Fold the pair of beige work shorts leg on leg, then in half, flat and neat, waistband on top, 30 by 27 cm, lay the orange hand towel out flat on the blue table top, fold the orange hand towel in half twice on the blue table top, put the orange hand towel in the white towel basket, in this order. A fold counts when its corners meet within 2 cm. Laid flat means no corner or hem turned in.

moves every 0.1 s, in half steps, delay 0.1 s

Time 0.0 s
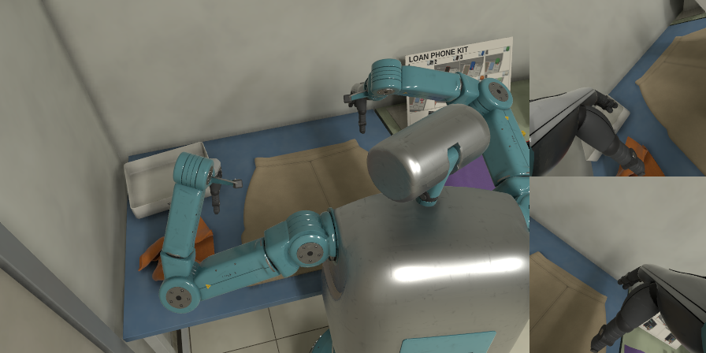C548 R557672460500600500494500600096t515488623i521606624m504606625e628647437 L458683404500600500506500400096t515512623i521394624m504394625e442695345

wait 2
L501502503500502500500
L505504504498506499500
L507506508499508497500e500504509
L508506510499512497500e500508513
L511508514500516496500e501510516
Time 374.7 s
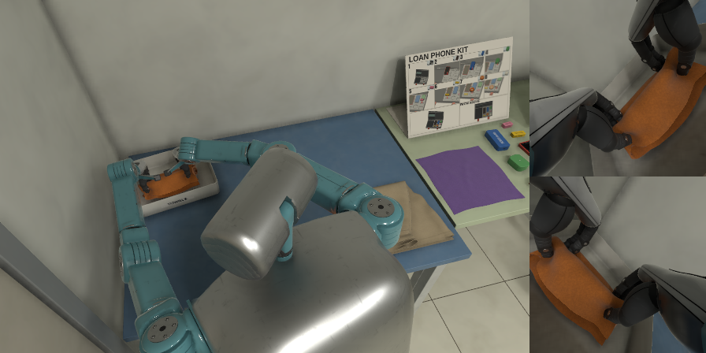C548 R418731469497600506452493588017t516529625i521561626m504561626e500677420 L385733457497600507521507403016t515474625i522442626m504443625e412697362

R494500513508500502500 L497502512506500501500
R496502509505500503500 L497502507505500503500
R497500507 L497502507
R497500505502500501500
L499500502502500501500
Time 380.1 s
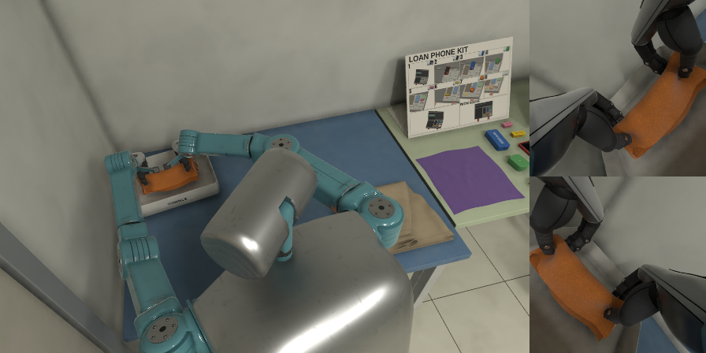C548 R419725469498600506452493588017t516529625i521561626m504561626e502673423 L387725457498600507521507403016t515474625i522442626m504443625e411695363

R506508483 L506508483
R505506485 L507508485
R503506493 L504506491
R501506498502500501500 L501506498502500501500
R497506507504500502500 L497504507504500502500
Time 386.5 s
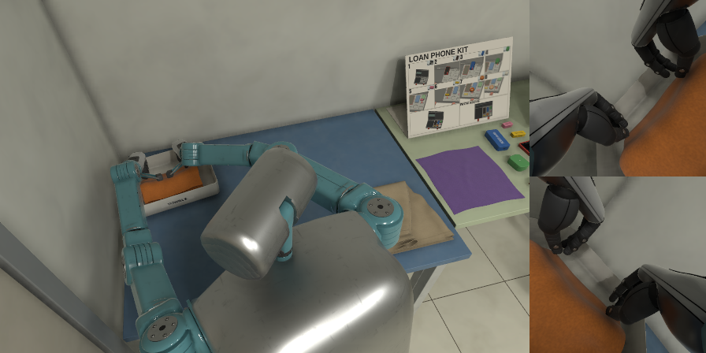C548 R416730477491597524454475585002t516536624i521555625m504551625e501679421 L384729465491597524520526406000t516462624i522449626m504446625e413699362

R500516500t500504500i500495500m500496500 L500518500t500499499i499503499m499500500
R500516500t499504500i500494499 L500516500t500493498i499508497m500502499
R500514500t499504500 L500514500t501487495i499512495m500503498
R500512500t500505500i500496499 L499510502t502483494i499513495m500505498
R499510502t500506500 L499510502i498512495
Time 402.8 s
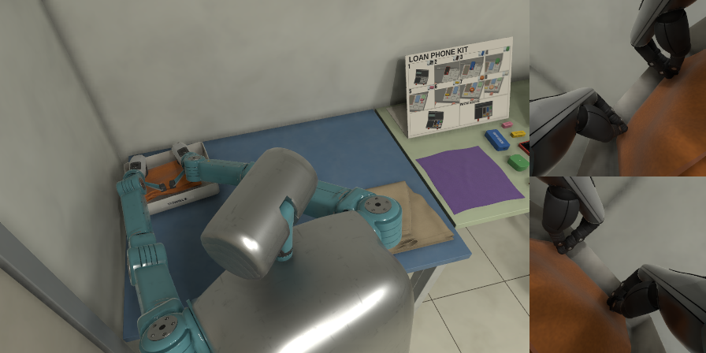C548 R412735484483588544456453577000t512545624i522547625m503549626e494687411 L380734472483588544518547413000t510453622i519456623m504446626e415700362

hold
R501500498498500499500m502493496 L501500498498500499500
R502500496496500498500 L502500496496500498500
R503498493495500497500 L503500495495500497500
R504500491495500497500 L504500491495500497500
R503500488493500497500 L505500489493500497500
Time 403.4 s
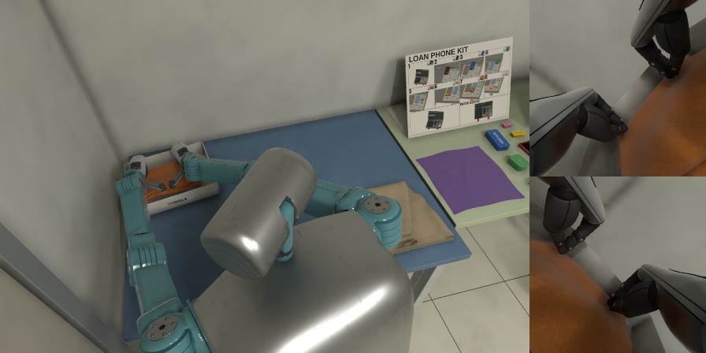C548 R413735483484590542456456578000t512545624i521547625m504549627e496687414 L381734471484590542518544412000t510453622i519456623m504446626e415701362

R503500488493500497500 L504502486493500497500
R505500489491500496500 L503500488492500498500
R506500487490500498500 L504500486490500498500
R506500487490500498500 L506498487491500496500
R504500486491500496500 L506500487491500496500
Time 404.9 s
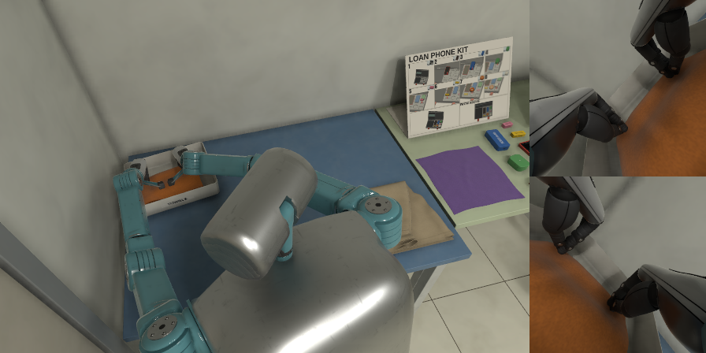C548 R415735476490596528454471584000t512545624i521547625m504549627e500686418 L383735464490596527520529407000t510453622i519456623m504446626e414703360

R506488492488500497500 L505486489488500497500
R509484491487500494500 L506482487486500496500
R507484490487500494500 L505484489487500494500
R503490493i498489495e502484505 L503490493
hold
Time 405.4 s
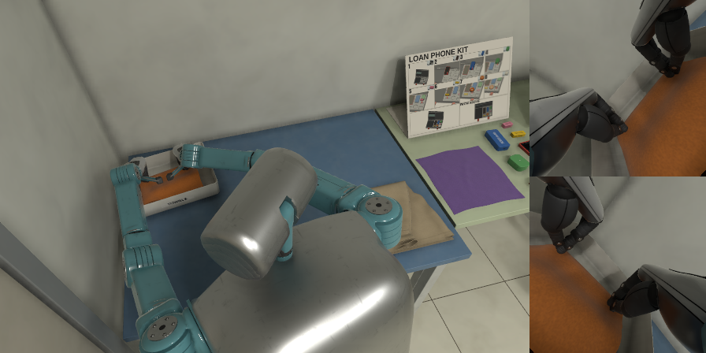C548 R417732474493598519453480586000t512545624i521547625m504549627e501684420 L384732462493598518521519404000t510453622i519456623m504446626e413700361

hold
R501500498t504499501i502503501m500501499 Li501504498
hold
Rt504500500m500500498 Lt506498500i501499500m500505498
Ri501500500 Lt504504501i502495502m500502499
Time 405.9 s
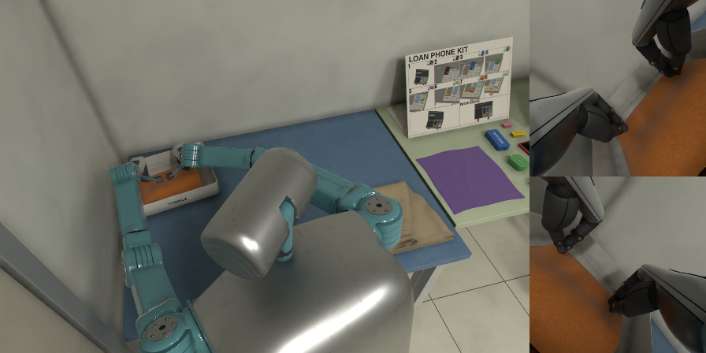C548 R417732474493598518453481586000t512543624i521551626m504551626e502682420 L385731461494598518521519404000t511453622i520456623m504446626e413700362

Rt502501500 Lt503504501
Rt502502499i500499499 Li502495502
Lt502502500i502496501m500502499
Lt504498498i501495501m500495500
Rt502502499i500498499 Lt506487493
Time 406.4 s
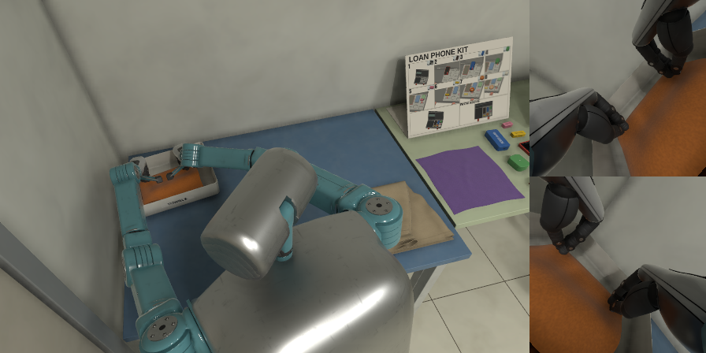C548 R417732474493598518453481586000t513544623i521551625m503551626e502682420 L384731461493598518521519404000t512453621i522455624m504445626e413700362

Ri500498500 Lt507488493m501495500
Lt506490495i501496501m501495500
Lt506491496i500496501m500495500
Li500496501m500496500
Ri500499499 Lt506494498i499496501m500495500
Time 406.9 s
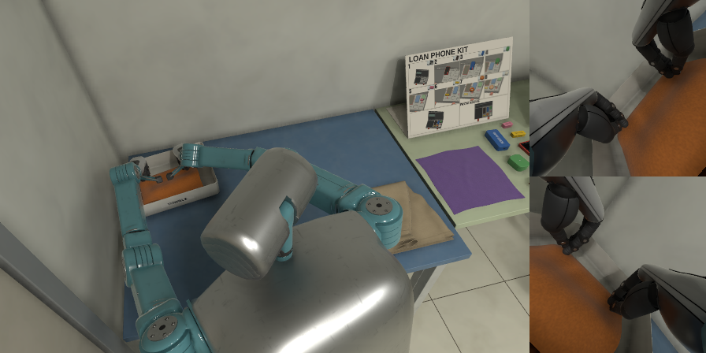C548 R417732473493598518453481586000t513544623i522550626m503551626e501682420 L385731461494598518521519404000t513445617i523448625m504437626e413700362

Rt502501499 Lt506495498i499496501m500495500
Li499496501m500495500
Li499496500m500494500
Rm501498499 Li499496500m500494500
Li499495501m500494501
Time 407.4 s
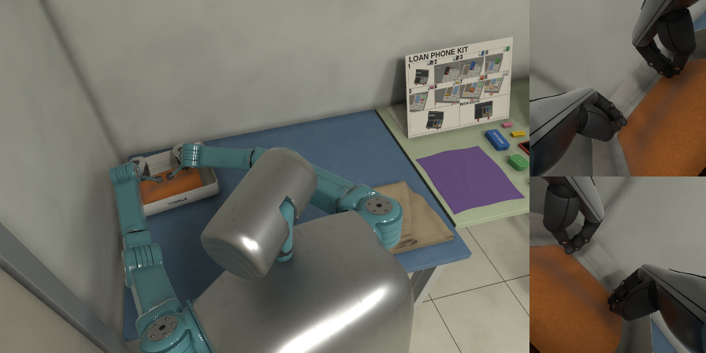C548 R417732473493598518453481586000t513543623i522550625m503551626e501682420 L385731461494598518521519404000t513443617i522444625m504429626e413700362

Li499493502m500493501
Rt501502500 Lt506497498i499493501m500493500
Rt505512493i500506501m500504500 Lt506497498i498494501m500494500
Rt505514493 Li498495500m500494500
Rt505514493i500505501m500504500 Li499494501m500494500
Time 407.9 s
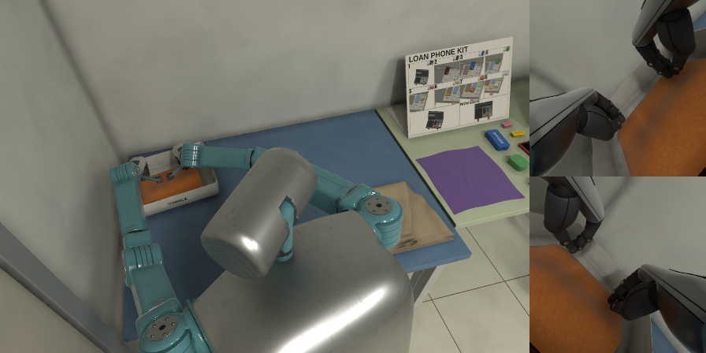C548 R417732474493598518453481586000t515549620i522556626m504555626e501682420 L385731461494598518521519404000t517441615i520433627m504418627e413700362

Ri499505501m500504500 Lt503498498i500494500m500494499
Rt504508496i499505501m500504500 Li500494500m500494499
Ri499505500m500504499 Li500495500m500494499
Rt503506498i498504500m500504500 Li500493500m500493499
Rt502504498i498504500m500505500 Li500493500m500494499
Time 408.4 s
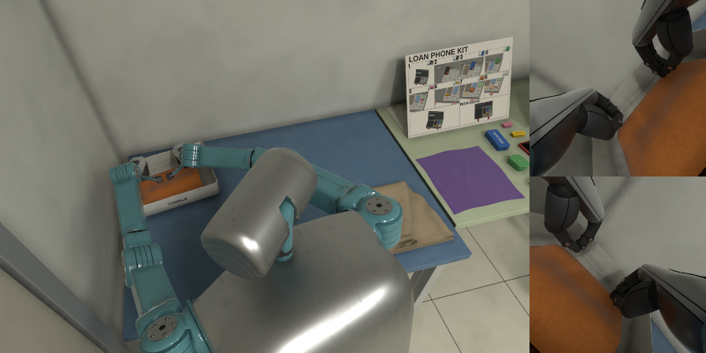C548 R417732474493598518453481586000t518557616i522565627m504560625e501682420 L384731461494598518521519404006t520439613i520425628m504409626e413700362

Ri499505500m500506500 Li500493500
Ri500505500m500506501 Li500493500
Rt501502499i500506500m500506501 Li500494499
Ri500507500m500507501 Li500495499
Ri500507500m500506500 Li501495499
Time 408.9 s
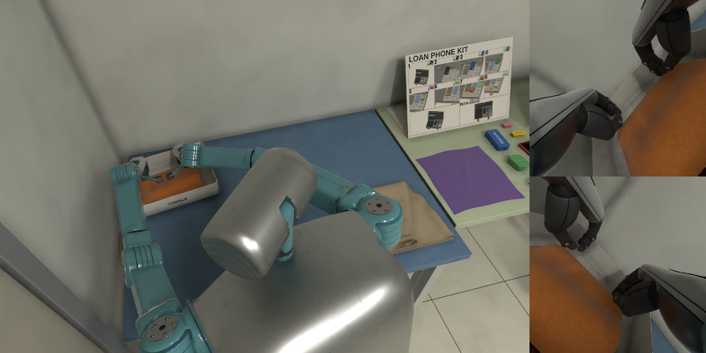C548 R417732474493598518453481586000t519561614i520575628m504570626e501682420 L384731461494598518521519404015t520439613i520414627m504404625e413700362

Ri500507500m500506501 Li501493499
Ri500507500m500506501 Li501493499
Ri500507499m500506500 Li500494499
Ri500506499m500506499
Ri501506499m500506499
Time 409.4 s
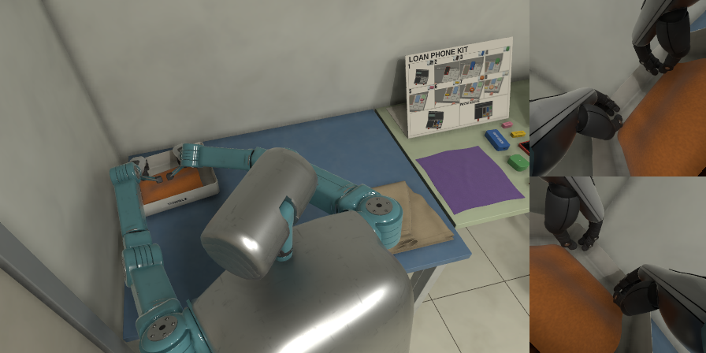C548 R417732474493598518453481586006t520561614i520586627m504580627e501682420 L385731461494598518521519404019t520439613i521405626m504404625e413700362

Ri501504499m500504499
Ri500503500m500509500
Rm500509500
Rm500509500
Ri500501500m500509500
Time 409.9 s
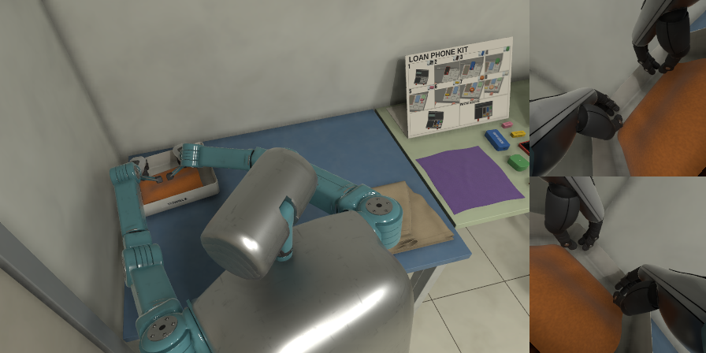C548 R417732474493598518453481586015t520561614i521590627m504592626e501682420 L385731461494598518521519404020t520439613i521404625m504404625e413700362

Ri500502500m500509499
Rm500509499
Ri500502500
Ri500502500
hold
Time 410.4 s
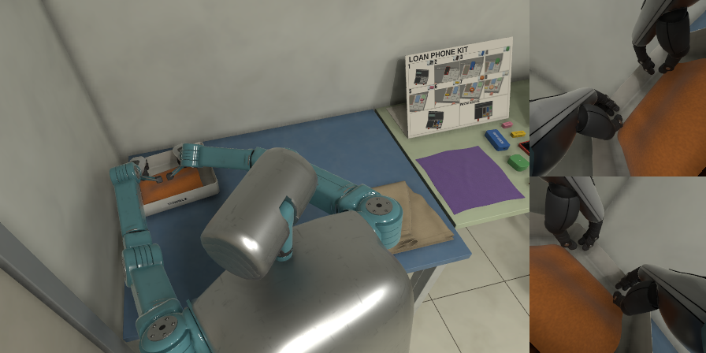C548 R417732474493598518453481586023t520561614i521595627m504603625e501682420 L385731461494598518521519404020t520439613i521404625m504404625e413700362

Ri500502500
Ri500502500
Ri500502500
Ri500502500
Ri500503500 Li500504501m500493500
Ri500503499
Ri500505499 Li500503501m500494500
Lm500497500
Ri500502500 Li500499500
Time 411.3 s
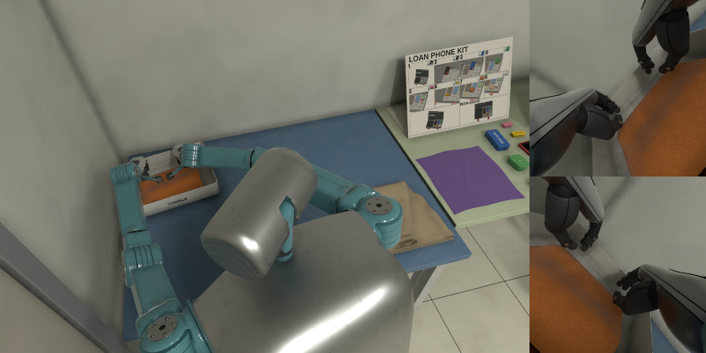C548 R417732474493598518453481586026t519561614i521602625m504603625e501682420 L385731461494598518521519404021t520439613i521408627m504397625e413700362

Ri500501500
Li500498500
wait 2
Li500498500
hold
Li500498500
Li500498500
Li500497499
R500500500498500499500 L501502498498500499500i500496499
R500502500495500497500 L502504496496500500500
R501506498492500498500 L503506495492500498500i500499500
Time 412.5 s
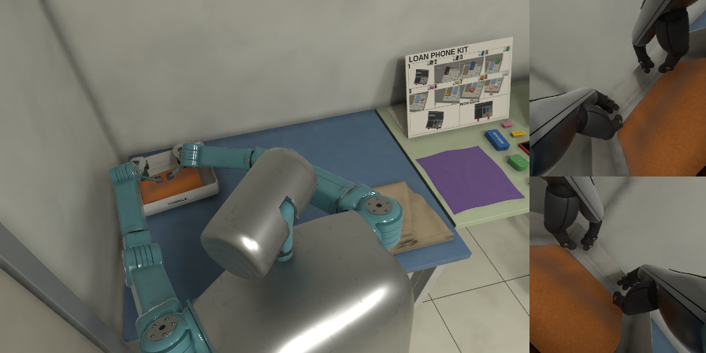C548 R417732473494598517453483586027t519561614i521603625m504603625e501682420 L385732461494598517521518404026t520439613i521399626m504396625e413699362

R501508498492500498500 L503508493493500497500i500499500
R503510499491500496500 L503508493491500496500i500498499
R501510498491500496500 L503510493489500495500
R500510500491500496500 L502510496491500496500
R501512503491500496500 L501512498493500497500i500496499
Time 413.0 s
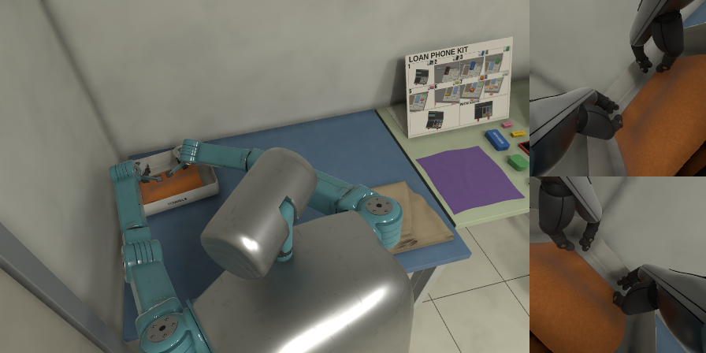C548 R417734473497600508452491587027t519561614i521603625m504603625e497681416 L386734459497600509522509403025t520439613i521401626m504396625e413696363

R500512500 L498514499495500497500i500496499
R501512498 L500512500
R502514501 L502512501
R500514500 L500514500
R500512500 L498512499
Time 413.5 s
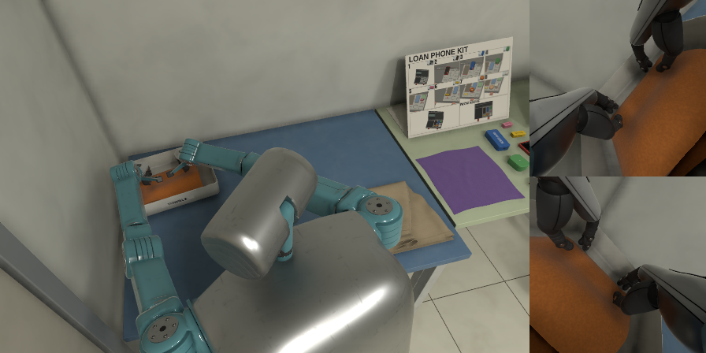C548 R418738473498600506452494588027t520561614i521603625m504603625e493681412 L385738459498600506522506403027t520439613i521397625m504396625e414695364

R500510500 L500510500
L502508501
R500504500
L500504500
hold
hold
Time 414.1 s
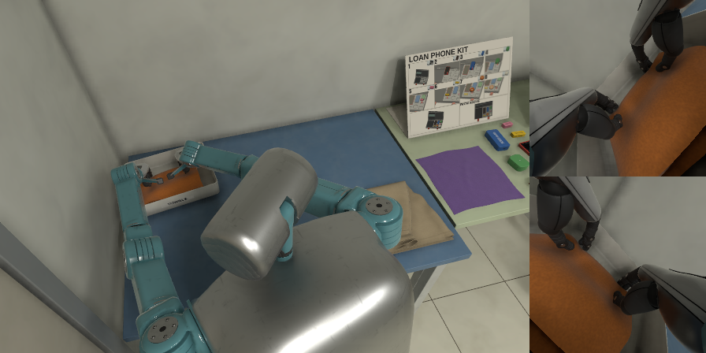C548 R418739473498600506452493588026t520562614i521603625m504603625e492682411 L386739459498600506522507403026t520438613i521397625m504396625e414695364

Li501496499m500509501
Li501504502
Li502509503m499509501
Lm499509500
Li501509502m500509500
Li500509502m500508500
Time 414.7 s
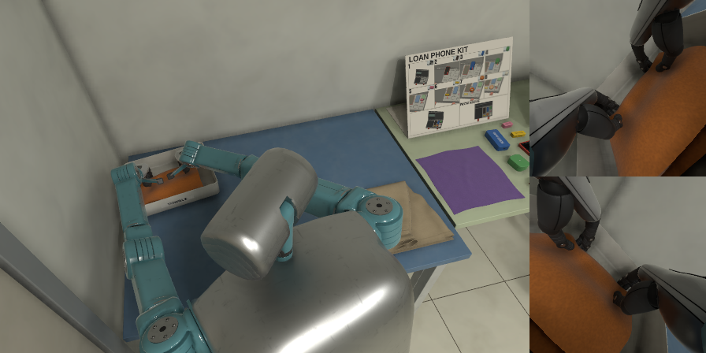C548 R418739473498600506452493588026t520562614i521603625m504603625e492682411 L386739459498600507522507403017t520438613i523403627m503408626e414695364

Li500509501m500507500
Li500509501m500507500
Li500509501m500507500
Rt500499500 Li500509501m500507500
Li499509501m500507500
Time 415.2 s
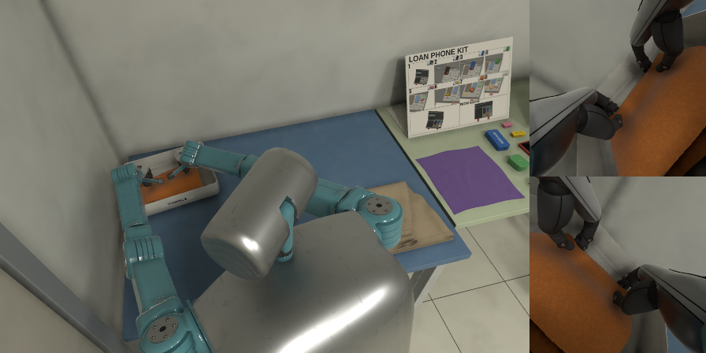C548 R418739473498600506452493588026t520562614i521603625m504603625e492682411 L386739459498600507522507403009t521439613i523413629m504416627e414695364

Li499509500m500507499
Lt499499500i500507500m500507499
Lm500507499
Li500508500
Lm501506500
Ri500499500m500499500 Lm501506500
